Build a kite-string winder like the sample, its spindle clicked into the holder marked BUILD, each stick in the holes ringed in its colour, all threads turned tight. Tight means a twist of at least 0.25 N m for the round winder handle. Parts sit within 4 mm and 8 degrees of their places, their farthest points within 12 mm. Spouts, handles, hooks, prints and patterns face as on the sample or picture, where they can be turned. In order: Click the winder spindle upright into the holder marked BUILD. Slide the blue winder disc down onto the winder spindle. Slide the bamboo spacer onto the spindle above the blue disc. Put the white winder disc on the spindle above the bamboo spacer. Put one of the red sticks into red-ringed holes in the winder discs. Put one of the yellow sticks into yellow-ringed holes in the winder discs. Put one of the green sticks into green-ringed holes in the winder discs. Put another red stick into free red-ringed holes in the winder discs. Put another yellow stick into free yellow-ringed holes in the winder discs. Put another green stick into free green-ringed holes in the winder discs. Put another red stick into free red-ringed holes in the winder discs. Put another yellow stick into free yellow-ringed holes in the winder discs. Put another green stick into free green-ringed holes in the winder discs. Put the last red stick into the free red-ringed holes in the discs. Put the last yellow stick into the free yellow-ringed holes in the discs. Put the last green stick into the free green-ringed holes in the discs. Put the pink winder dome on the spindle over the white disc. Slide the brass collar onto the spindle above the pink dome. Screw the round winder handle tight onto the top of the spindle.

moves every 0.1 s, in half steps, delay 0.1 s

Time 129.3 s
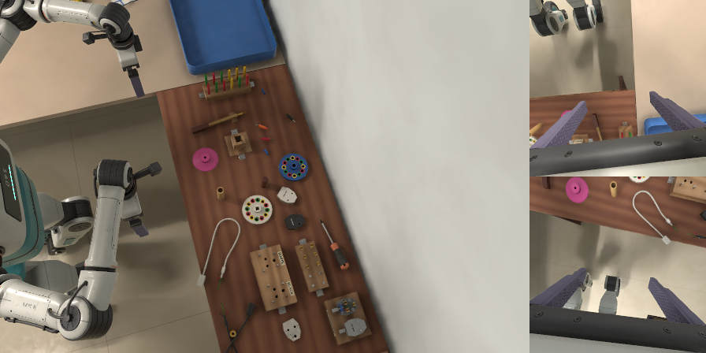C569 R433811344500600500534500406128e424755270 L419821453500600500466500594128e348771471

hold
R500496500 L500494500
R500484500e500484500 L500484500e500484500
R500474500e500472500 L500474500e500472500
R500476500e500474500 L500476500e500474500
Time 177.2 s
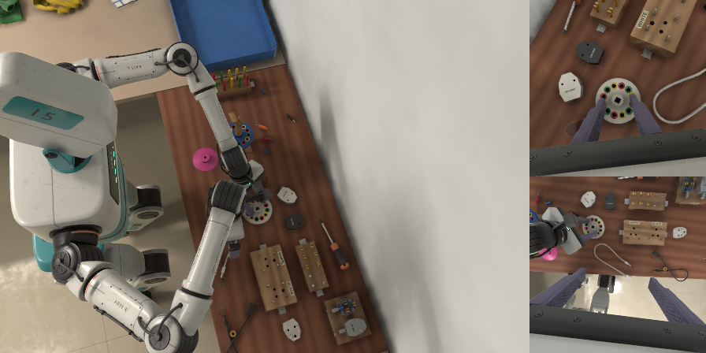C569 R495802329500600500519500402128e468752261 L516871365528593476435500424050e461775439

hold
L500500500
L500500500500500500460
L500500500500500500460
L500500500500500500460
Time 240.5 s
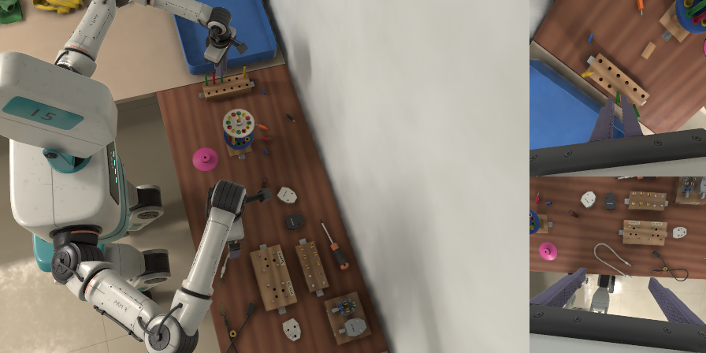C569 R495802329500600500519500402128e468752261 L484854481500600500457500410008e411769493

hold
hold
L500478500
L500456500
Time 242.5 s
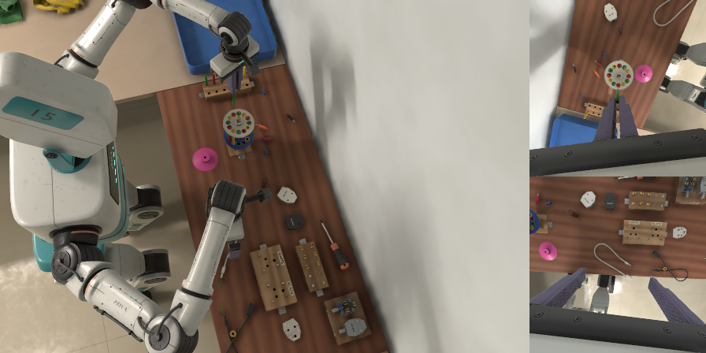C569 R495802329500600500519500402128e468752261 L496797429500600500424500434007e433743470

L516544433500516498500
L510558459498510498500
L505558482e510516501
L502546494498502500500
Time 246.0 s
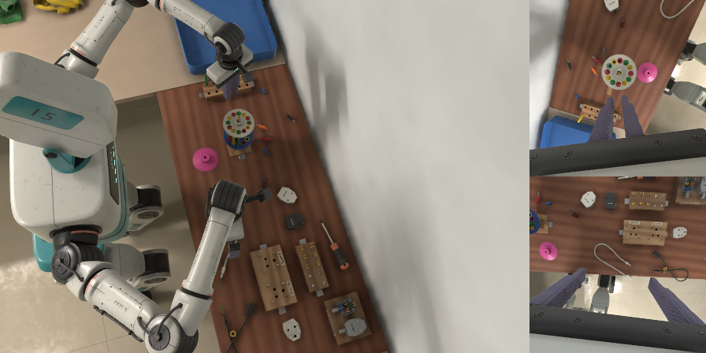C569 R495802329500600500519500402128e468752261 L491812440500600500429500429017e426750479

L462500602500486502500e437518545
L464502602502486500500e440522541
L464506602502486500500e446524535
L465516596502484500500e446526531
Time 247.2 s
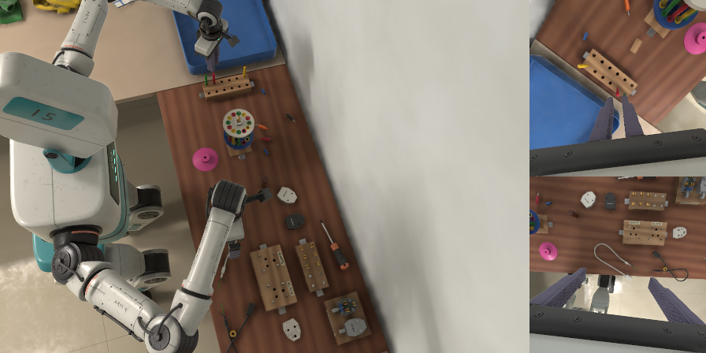C569 R495802329500600500519500402128e468753261 L477846479499600500456499410017e404768494

L500542500
L500534500
L500518500
hold
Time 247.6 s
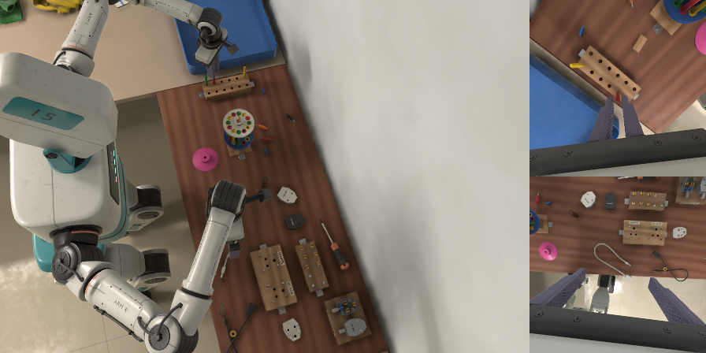C569 R495802329500600500519500402128e468753261 L477853479500600500457500410017e405770495

hold
L500498500500500500483
L500500500
hold
hold
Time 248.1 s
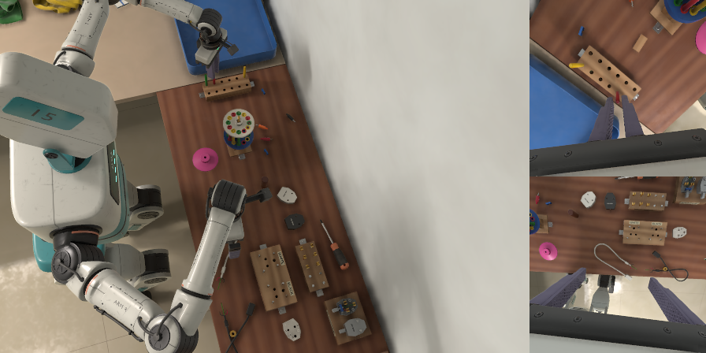C569 R495802329500600500519500402128e468753261 L477853479500600500457500410008e405770495

hold
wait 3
L500480500
L500456500
L500428500
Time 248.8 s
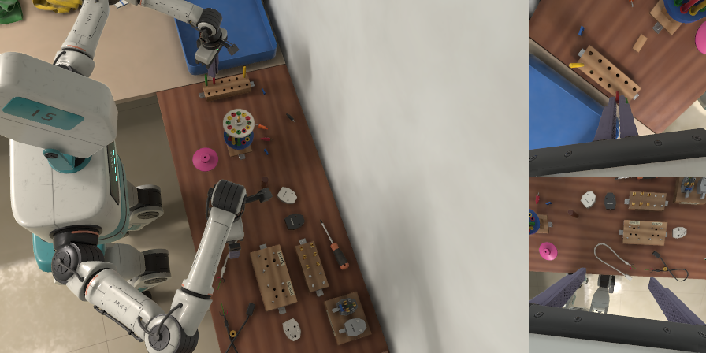C569 R495802329500600500519500402128e468753261 L477850479500600500457500410007e404769495

L500410498
L504400492e504466492
L509400482
L519416455
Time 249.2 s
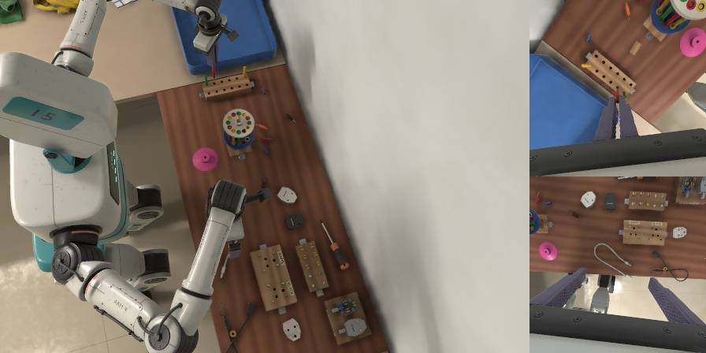C569 R495802329500600500519500402128e468753261 L478831478501600500457500410007e404763493

L530436428
L537444416
L537446414
L537446414e554456459
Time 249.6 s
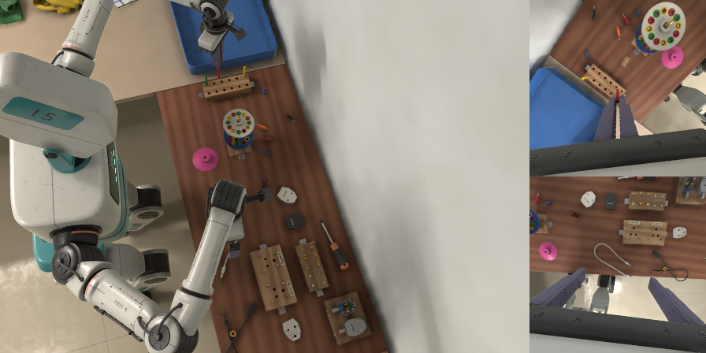C569 R495802329500600500519500402128e468753261 L484816463500600500457500410007e415755487

L537446414e553454453
L537446414
L537446414
L537448414
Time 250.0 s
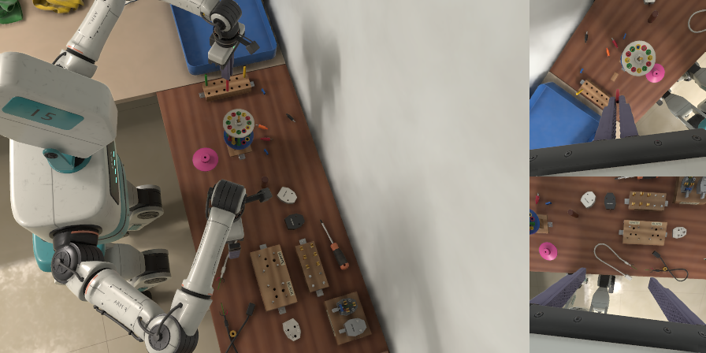C569 R495802329500600500519500402128e468752261 L491806446500600500457500410007e424747479

L539458412
L539484410
L537512414
L528542435e534504460
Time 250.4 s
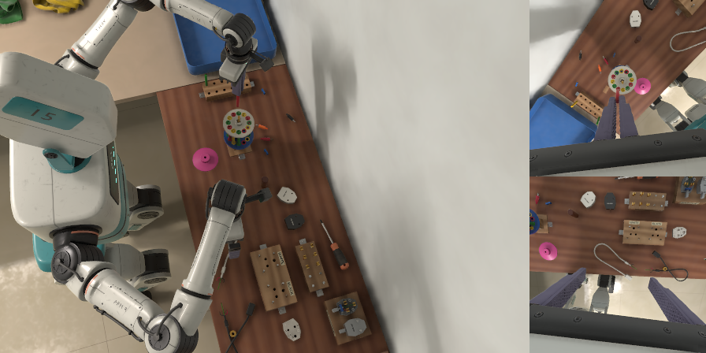C569 R495802329500600500519500402128e468752261 L500798424500600500457500410007e439742462

L518560461
L509558484
L502546496
L500526500
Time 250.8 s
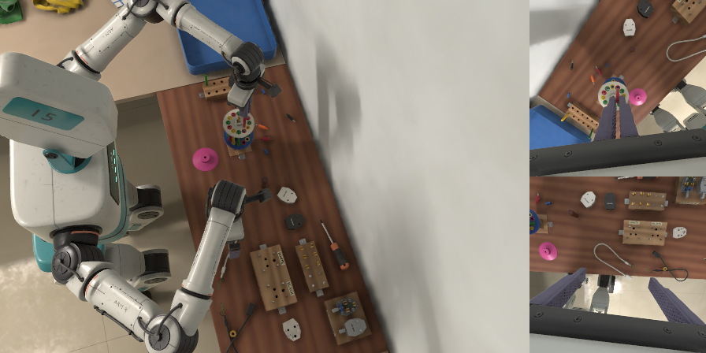C569 R495802329500600500519500402128e468753261 L504809417500600500457500410007e442745460

hold
hold
hold
L498508502
L498520502
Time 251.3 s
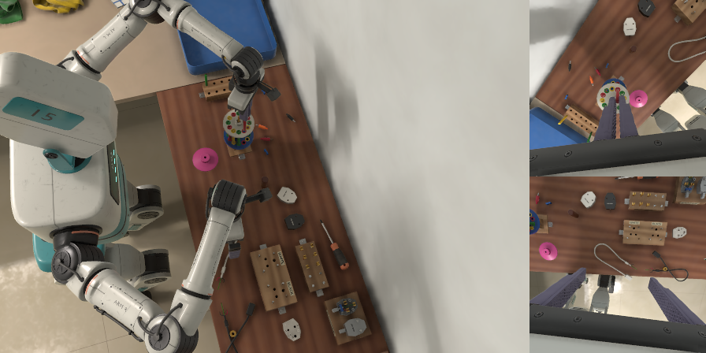C569 R495802329500600500519500402128e468753261 L504811417500600500457500410007e442746461

L498530502
L500538500
L500554500
L500568500
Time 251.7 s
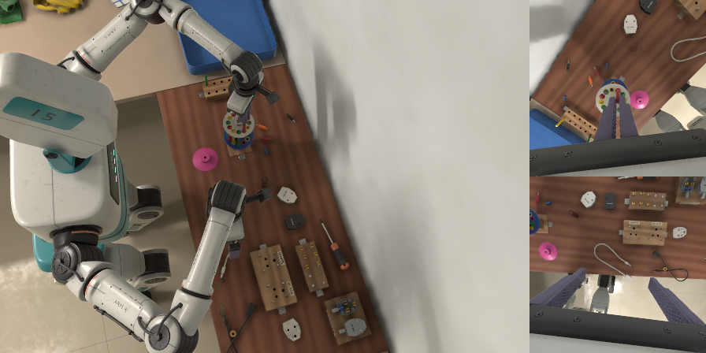C569 R495802329500600500519500402128e468753261 L503819417500600500456500410007e443750462

L500568498
L500558500
L500542500
L500528500500500500510
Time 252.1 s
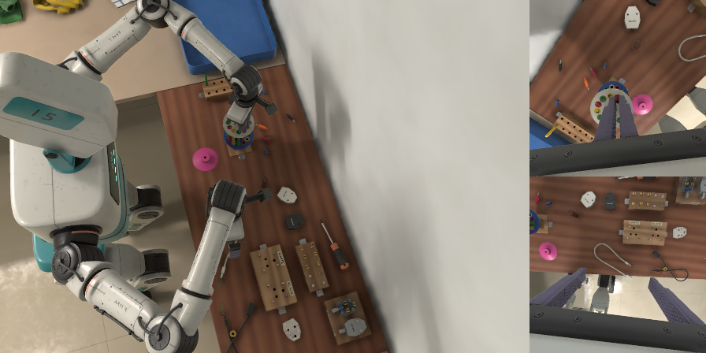C569 R495802329500600500519500402128e468753261 L503832417500600500457500410007e445755463

hold
hold
L500500500
hold
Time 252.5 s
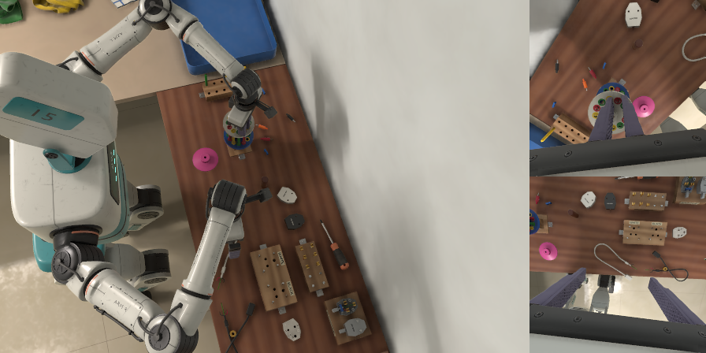C569 R495802329500600500519500402128e468753261 L503835417500600500457500410017e445756463

hold
L502482502
L507462510e494480498
L524454533
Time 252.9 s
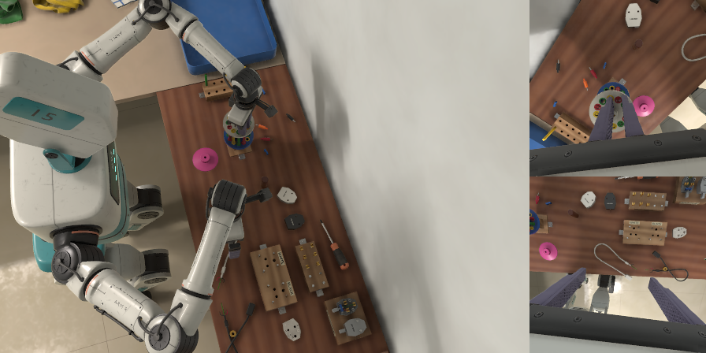C569 R495802329500600500519500402128e468752261 L504831418500600500457500410017e445754463

L537456558
L548458575
L552458579
L552462581
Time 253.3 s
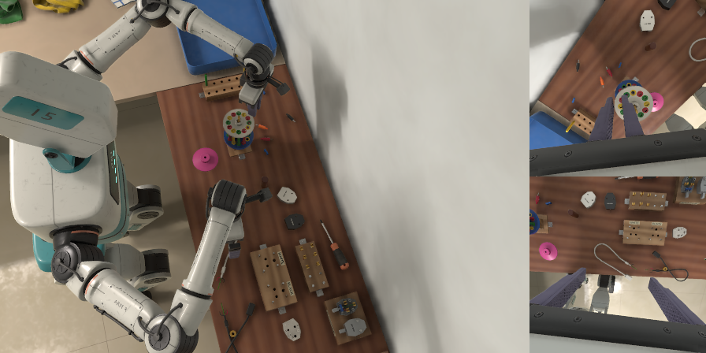C569 R495802329500600500519500402128e468752261 L512823431500600499457499410017e444753463

L547468585
L535482592
L521500597
L499528594
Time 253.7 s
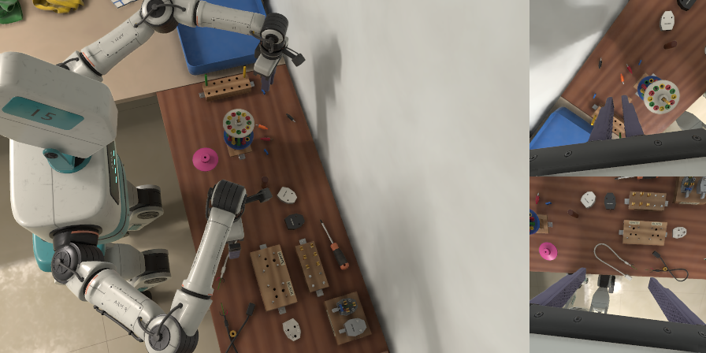C569 R495802329500600500519500402128e468752261 L521817450500600499456499410017e447755461

L479550585
L466562576
L460566570
L458568566e455520552
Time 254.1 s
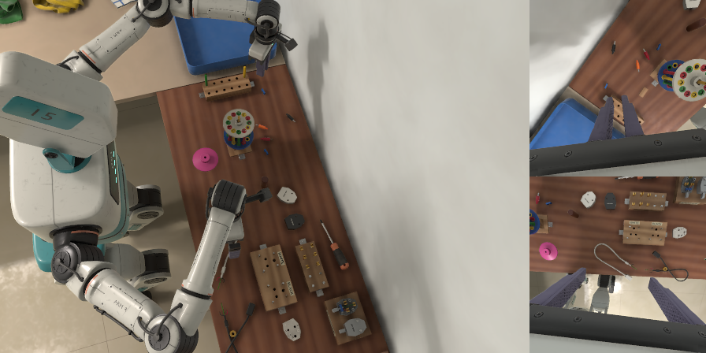C569 R495802329500600500519500402128e468752261 L515830470500600500456500410017e440762473

L456568566
L458564564
L463562558
L474552543
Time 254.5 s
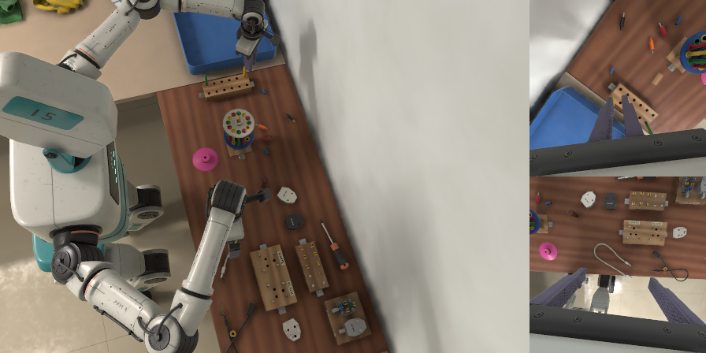C569 R495802329500600500519500402128e468752261 L506844483500600500456500410017e432767481

L482542527
L491536512
L498532504
L500518500
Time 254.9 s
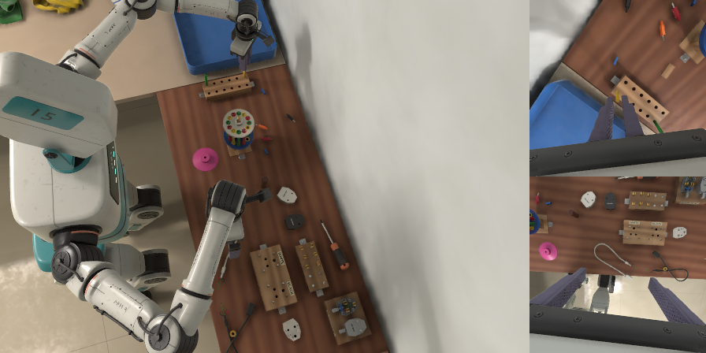C569 R495802329500600500519500402128e468752261 L504852487500600500456500410017e430770483

hold
hold
L500500500500500500483
hold
hold
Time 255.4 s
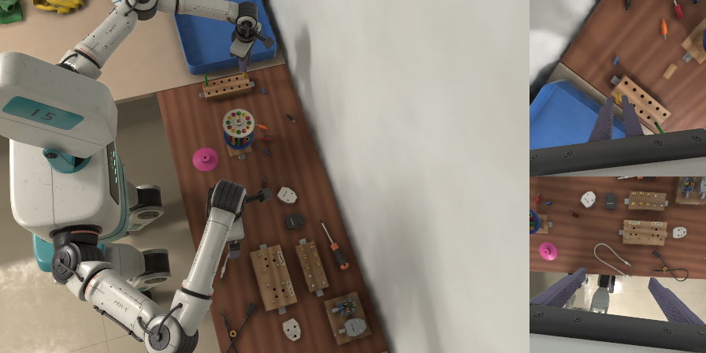C569 R495802329500600500519500402128e468752261 L504853487500600500457500410017e430771483

hold
hold
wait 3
L500478500
L500452500
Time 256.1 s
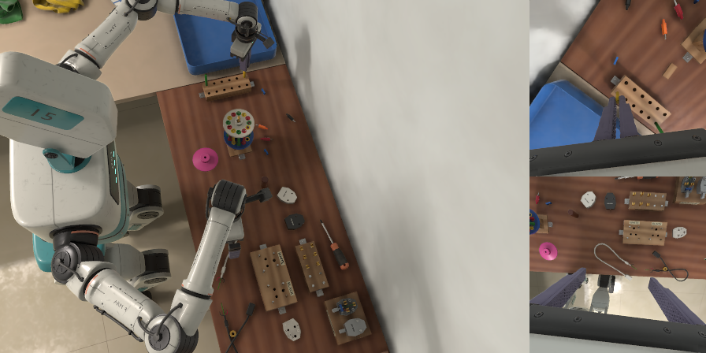C569 R495802329500600500519500402128e468752261 L503853487500600500457500410007e430771483

L500424500
L500406498
L501396488e497454490
L501398474e501450484
